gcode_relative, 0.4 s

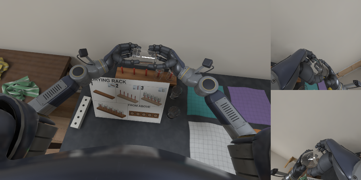R 440 -25 408, 0 100 -1, 100 0 0, 78, tips 15 0 124, 21 93 126, 4 93 126, -12 94 121, -27 92 108. L 442 35 412, 1 -100 0, -100 -1 0, 54, tips 16 -11 124, 21 -78 126, 4 -81 125, -13 -76 121, -28 -90 109. Base. Head 6 64. Camera 94 6 800, 43 4 -90, 10 -99 0

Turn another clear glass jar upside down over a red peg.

T1 G91 G1 X-0.5 Y-0.1 Z-0.6 A0.0 B0.0 C0.0 S62.4
T1 M100 (thumb) 0.1 6.7 0.0
T1 M100 (index) 0.0 -5.7 0.0
T1 M100 (middle) 0.0 -6.9 0.0
T1 M100 (ring) 0.0 -7.5 0.0
T1 M100 (little) -0.3 -5.3 1.0
T2 G91 G1 X0.0 Y0.0 Z0.0 A0.0 B0.0 C0.0 S39.0
